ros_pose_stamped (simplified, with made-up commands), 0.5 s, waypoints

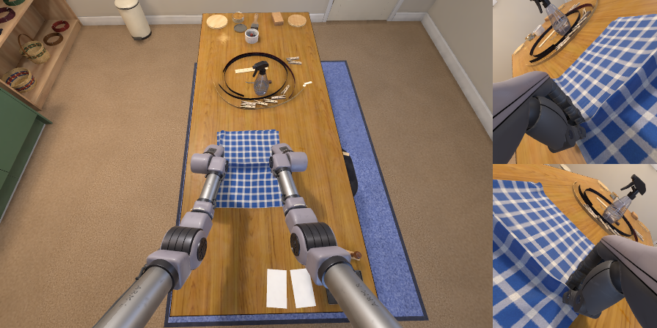R 630 -137 40, 2 0 -100, 96 28 2, 0, tips 15 32 124, 20 46 124, 5 47 125, -11 47 121, -28 48 109. L 623 124 40, 2 0 -100, -97 24 -2, 0, tips 14 -34 124, 20 -48 125, 5 -48 126, -11 -47 122, -28 -48 109. Base. Head 0 66. Camera 219 0 909, 41 0 -91, 0 -100 0
right_pose: {position: {x: 0.6299, y: -0.1375, z: 0.0397}, orientation: {x: 0.599, y: 0.801, z: 0.006, w: 0.007}}
right_gripper: {position: 0.0001}
right_thumb: {thumb_x: 0.0155, thumb_y: 0.0317, thumb_z: 0.1237}
right_index: {index_x: 0.0203, index_y: 0.0465, index_z: 0.1243}
right_middle: {middle_x: 0.0050, middle_y: 0.0471, middle_z: 0.1254}
right_ring: {ring_x: -0.0107, ring_y: 0.0469, ring_z: 0.1213}
right_little: {little_x: -0.0283, little_y: 0.0483, little_z: 0.1095}
left_pose: {position: {x: 0.6234, y: 0.1240, z: 0.0398}, orientation: {x: -0.618, y: 0.786, z: -0.006, w: 0.005}}
left_gripper: {position: 0.0000}
left_thumb: {thumb_x: 0.0145, thumb_y: -0.0339, thumb_z: 0.1237}
left_index: {index_x: 0.0205, index_y: -0.0479, index_z: 0.1248}
left_middle: {middle_x: 0.0050, middle_y: -0.0483, middle_z: 0.1260}
left_ring: {ring_x: -0.0108, ring_y: -0.0473, ring_z: 0.1221}
left_little: {little_x: -0.0283, little_y: -0.0482, little_z: 0.1095}
base: {forward: 0.0000, left: 0.0000, turn_left: 0.000}
head: {pan: 0.002, tilt: 1.151}

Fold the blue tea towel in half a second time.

right_pose: {position: {x: 0.6339, y: -0.1374, z: 0.0517}, orientation: {x: 0.585, y: 0.811, z: 0.009, w: 0.010}}
right_gripper: {position: 0.0000}
right_thumb: {thumb_x: 0.0194, thumb_y: 0.0690, thumb_z: 0.1053}
right_index: {index_x: 0.0184, index_y: 0.0266, index_z: 0.1140}
right_middle: {middle_x: 0.0050, middle_y: 0.0356, middle_z: 0.1188}
right_ring: {ring_x: -0.0107, ring_y: 0.0471, ring_z: 0.1216}
right_little: {little_x: -0.0286, little_y: 0.0482, little_z: 0.1095}
left_pose: {position: {x: 0.6274, y: 0.1240, z: 0.0518}, orientation: {x: -0.605, y: 0.796, z: -0.009, w: 0.009}}
left_thumb: {thumb_x: 0.0195, thumb_y: -0.0716, thumb_z: 0.1047}
left_index: {index_x: 0.0189, index_y: -0.0275, index_z: 0.1141}
left_middle: {middle_x: 0.0050, middle_y: -0.0363, middle_z: 0.1188}
left_ring: {ring_x: -0.0113, ring_y: -0.0479, ring_z: 0.1219}
left_little: {little_x: -0.0285, little_y: -0.0489, little_z: 0.1095}
base: {forward: 0.0002, left: 0.0003, turn_left: 0.000}
head: {pan: -0.006, tilt: 1.152}
